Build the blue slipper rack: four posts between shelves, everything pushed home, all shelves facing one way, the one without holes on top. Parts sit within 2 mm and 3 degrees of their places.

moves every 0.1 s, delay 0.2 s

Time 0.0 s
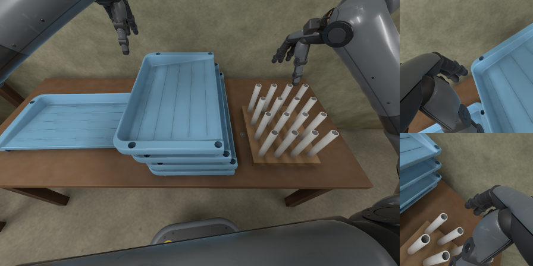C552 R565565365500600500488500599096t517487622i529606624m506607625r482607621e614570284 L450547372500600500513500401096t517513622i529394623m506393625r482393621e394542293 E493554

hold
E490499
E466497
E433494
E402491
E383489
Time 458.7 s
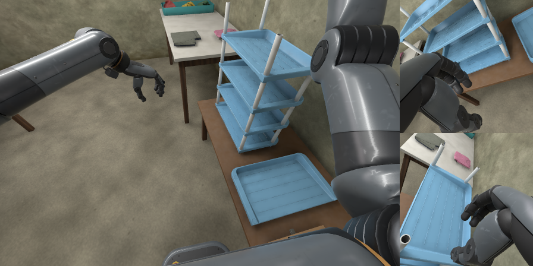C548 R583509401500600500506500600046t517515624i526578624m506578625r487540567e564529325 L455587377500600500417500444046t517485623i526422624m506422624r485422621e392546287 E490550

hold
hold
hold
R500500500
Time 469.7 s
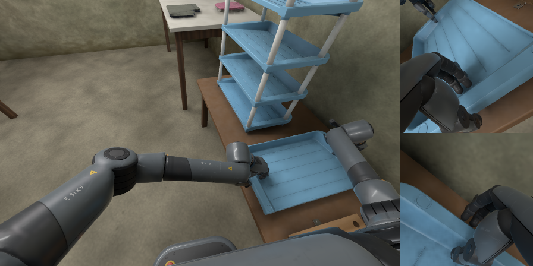C548 R668656360500600500597500525046t517515624i526578624m506578625r487540567e605594272 L557655327500600500403500475046t517485623i526422624m506422624r485422621e450582298 E490550

R500500500t500506500i500496500m500495500 Lt500496500i500504500m500505500r500505500
Rm500495500 Lt500496500i500505500m500505500r500505500
Rt500505500i500496500m500495500 Lt500496500i500504500m500505500r500505500
Rt500499500i500496500m500495500 Lt500496500i500504500m500505500r500505500
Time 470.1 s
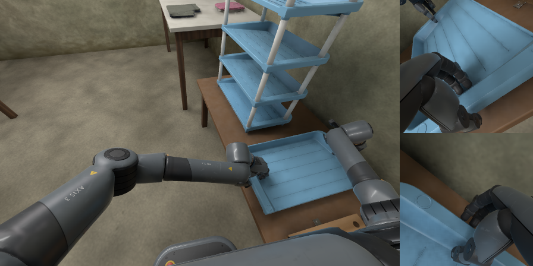C548 R668656361500600500597500525040t517519624i526575624m506574625r487540567e605595273 L557655327500600500403500475040t517482623i526425624m506426624r485425621e450582298 E490550

Ri500496500m500495500 Lt500496500i500499500m500499500r500505500
Ri500496501m500495500 Lt500496500i500499500m500499500r500501500
Ri500496501m500499500 Lt501481496i499510498m500506498r500503499
Ri500495500m500501500 Lt504462486i498522494m500513496r500506498
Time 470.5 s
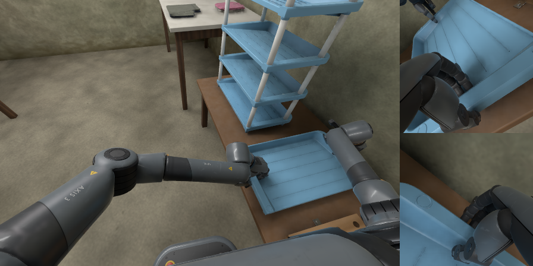C548 R668656361500600500597500525036t516518624i526571624m506570625r487540567e605595273 L557655327500600500403500475035t517479624i526427625m506428625r485430621e450582298 E490550

Lt507450474i498530489m500518494r501509497
Rt502522495i499489497m500489496r500500499
Rt504542485i498480493m500479491r500500497 Lt507450473i498530489m500518494
Rt507553474i498472488m500473487
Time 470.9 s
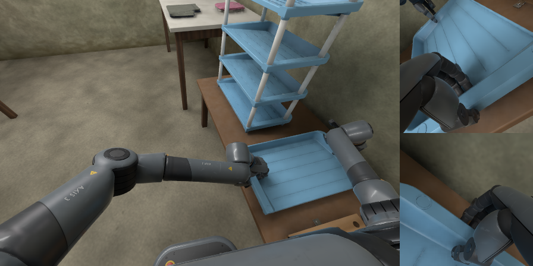C548 R668656361500600500597500525032t517519624i525568625m506568624r487540566e605595273 L557655327500600500403500476030t517476623i526430624m506429624r485430621e450582298 E490550

Ri498472488m500474487r500500497
Rt508552474i498471488m500473487r500500497
Rr500500497
Rr500500497
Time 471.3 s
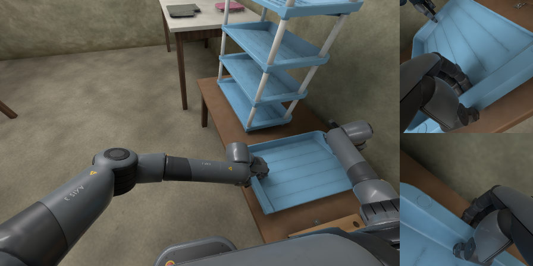C548 R668656361500600500597500525029t516522623i525567625m506567624r487540563e605595273 L557655327500600500403500476030t517476623i526429624m506429625r485430621e450582298 E490550

hold
Rr500501497
hold
hold
Rr500501499
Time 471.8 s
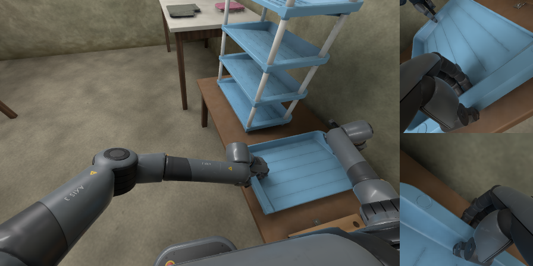C548 R668656361500600500597500525029t516522623i525567625m506567625r487541559e605595273 L557655327500600500403500476030t517476623i526429624m506429625r485430621e450582298 E490550

hold
L500501500
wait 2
R500488500 L500490500
R499475500 L499477500e494488508
R498460499 L498461501e491481511
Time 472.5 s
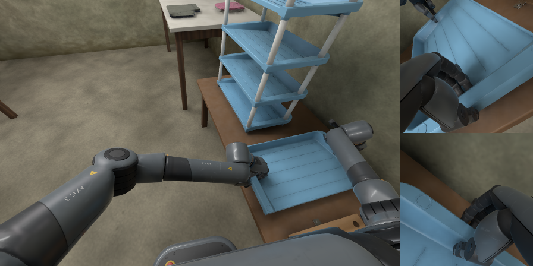C548 R668654360500600500597500525029t516522623i525567625m506567625r487542557e606594272 L557654327500600500403500475030t517476623i526429624m506429625r485430621e450582298 E490550

R495452498 L495452501e487477512
R486449499500501499500 L486450503
R476453499 L475453505499501500500
R468456499500502500500e505496494 L466457507499502500500
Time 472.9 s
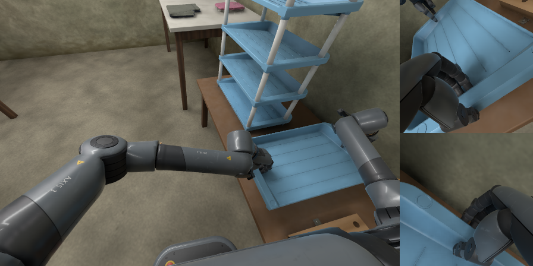C548 R665635360500600501597499524029t516522623i525567625m506567625r487542557e609591268 L554635328500600501403500476030t516476623i526430624m506429625r485430621e443573303 E490550

R463460499500503500500e503497497 L461460508500502500500
R461463498499503500500 L459462509500502500500
R460466498499503500500 L457464509499503501500
R459467498 L456465509499503501500
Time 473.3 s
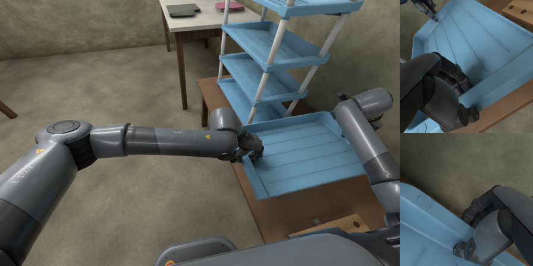C548 R650618360501600500598499520029t516522623i525567625m506568625r487542557e611590266 L538618331501600501402501479030t516476623i526430624m506430625r485430621e427563304 E490550

R458467498500502501500 L456466510499503500500
R458467497500503501500 L456466510500503500500
R459469497500503500500e501492513 L457467510500503500500t509450472m500518493r500507498
R466474498500503500500e522465503 L464473508499503500500
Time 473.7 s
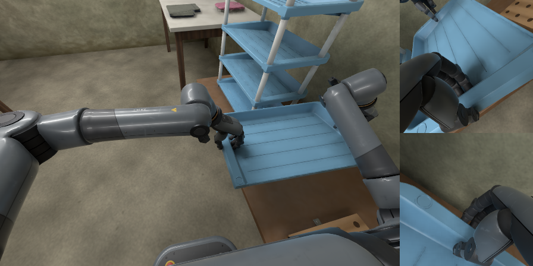C548 R632604359500600501599499516029t516522623i525567625m506568625r487542557e609591270 L519604335501600501401501483030t516476623i526430624m506430625r485430621e411555300 E490550

R473480498499502500500e532447497 L473479506499503500500
R478483497499502501500e526447498 L477481506500502501500
R475481497499502501500e518448503 L475479507500502501500
R467474497500502501500e514439506 L467474509500503500500
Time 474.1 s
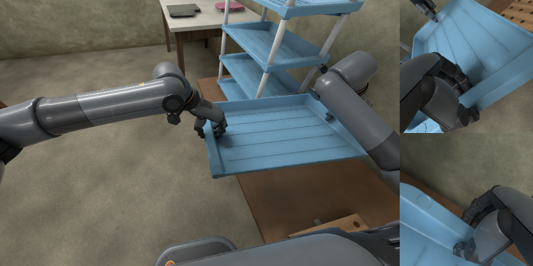C548 R620594358501600500599499512029t516522623i525568625m506568625r487542557e619574271 L506594338500600500401500488030t517476623i526430624m506430625r485430621e402550295 E490550

R460468495500503501500e508431510 L460467510500503499500
R458464493500504501500e500433512 L459463511500504500500e490492491
R463465492500504500500e494441511 L463464511500504500500e488486490
R473472493499504501500e493455507 L474471509499504499500e493485493
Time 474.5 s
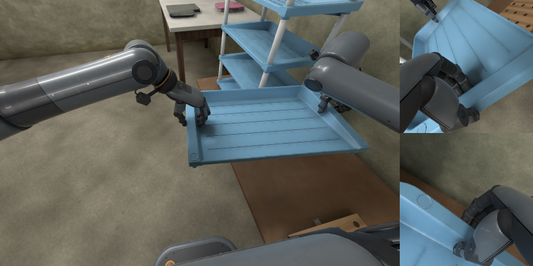C548 R604582356501600500600499507029t516522623i525568625m506568625r487542557e622546274 L489582343500600501400500493030t517477623i526430624m506430625r485430621e395546290 E490550

R481478494499503501500e493469505 L482477507500503500500
R486483496500502501500e494476503 L488481505500502500500
R492490498e497486500 L493489503
Re499497501
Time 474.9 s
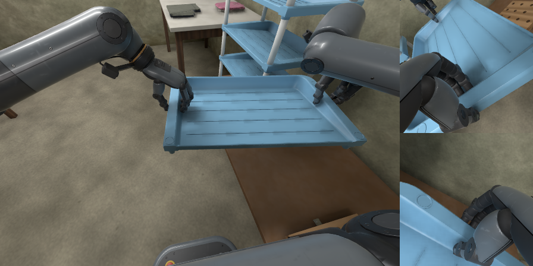C548 R595572353501600500600499501029t516522623i525568625m506568625r487542557e619530276 L480572345500600500400500498030t517477623i526430624m506430625r485430621e393541287 E490550

hold
hold
R499499500 L501499500
R498497500 L501497500
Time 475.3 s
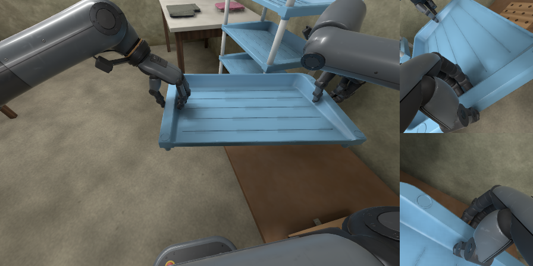C548 R595571353500600500600500501029t516522623i525568625m506568625r487542557e619530276 L479571346500600500400500498029t517477623i526430624m506430625r485430621e393541287 E490550

R499494500e500494501 L501494500e501495500
R499491501e500490501 L501491500e501491499
R499488500e499487501 L501488499e500488500
R499485500e500486501 L501485499e500486500
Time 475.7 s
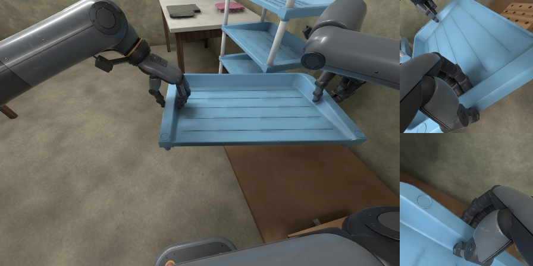C548 R595571353500600500600500501029t516522623i525568625m506568625r487542557e619529276 L479571346500600500400500498030t516477623i526430624m506430625r485430621e393541287 E490550

R499481500i498470487m500472485r500501499e500483501 L501481500e500482500
R499479500e500480501 L501479500e501479500
R499476500e499478501 L501476500e501477500
R499473500e499479501 L501473500e501477501
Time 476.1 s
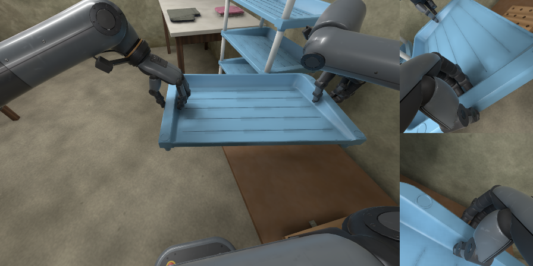C548 R595571353500600500600500501029t516522623i525568625m506568625r486543556e619529276 L479571346500600500400500498030t516477623i526430624m506430625r485430621e393541287 E490550

R499475500e500481501 L501475500e501479501
R499477501e500480501 L501477500e501479501
R499479501e500480501 L501479500e500480500
R499480500e500480501 L501480500e500480500
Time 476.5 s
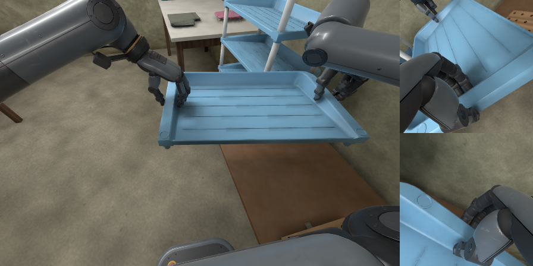C548 R595569353500600500600500501029t516522623i525568625m506568625r486543556e619529276 L479569346500600500400500498030t516477623i526430624m506430625r485430621e393540288 E490550

R499478500e500479501 L501478500e500478500
R499477500e500478501 L501477500e500477500
R499475501e500478501 L501476500e501477500
R499478501e500479501 L501478500e500478500
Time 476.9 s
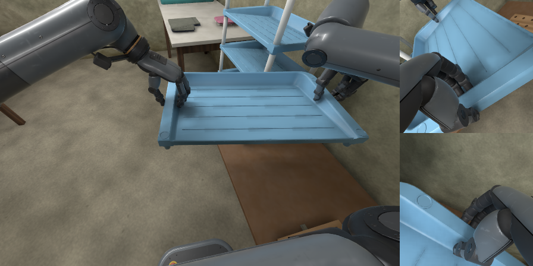C548 R595570353500600500600500501029t516522623i525568625m506568625r486543556e619529276 L479569346500600500400500498030t516477623i526430624m506430625r485430621e393540287 E490550

R499478500e500479501 L501478500e500478500
R499477500e500478501 L501477500e500478500
R499476500e500478501 L501476500t510449473i498529488r500506499e500478500
R499476500e500478501 L501476500e500477500
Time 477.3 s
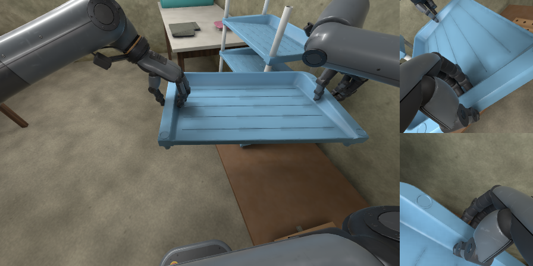C548 R595569353500600500600500501029t516522623i525568625m506568625r486543556e619530276 L479569346500600500400500498030t516477623i526430624m506430625r485430621e393541287 E490550

R499476500e500478501 L501477500e500477500
R499478501e500478501 L501478500e500478500
R499478501e500478501 L501478500e500478500
R499477500e500478501 L501477500e500477500
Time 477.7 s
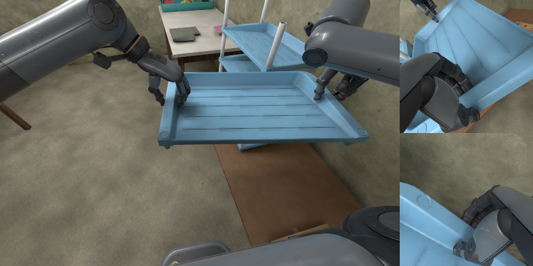C548 R595569353500600500600500501029t516522623i525568625m506568625r486543556e619529276 L479569346500600500400500498030t517477623i526430624m506430625r485430621e393540288 E490550

R499476500e500477501 L501476500e500477500
R499476500e500477501 L501476500e500477500
R499476500e500478501 L501476500e500477500
R499476500e500478501 L501476500e500477500
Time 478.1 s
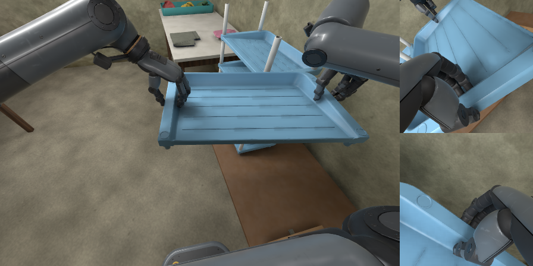C548 R595569353500600500600500501029t516522623i525568625m506568625r486543556e619529276 L479569346500600500400500498030t517477623i526430624m506430625r485430621e393540288 E490550

R499477500e500478501 L501477500e500477500
R499477500e500478501 L501477500e500477500
R498478500e500478501 L501478500e500477500
R498477500e500478501 L501477500e500477500
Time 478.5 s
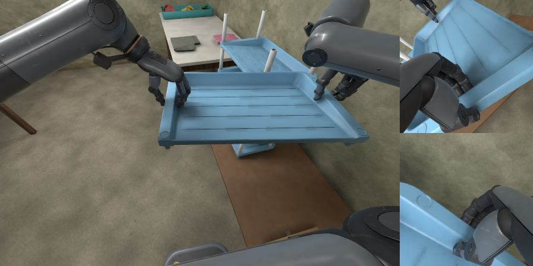C548 R595569353500600500600500501029t516522623i525568625m506568625r486543556e619529276 L479569346500600500400500498030t517477623i526430624m506430625r485430621e393540288 E490550

R499476501e500478501 L501476500e500477500
R499476501e500478501 L501476500e500477500
R499477500e500478501 L501477500e500478500
R499477500e500478501 L501477500e500478500
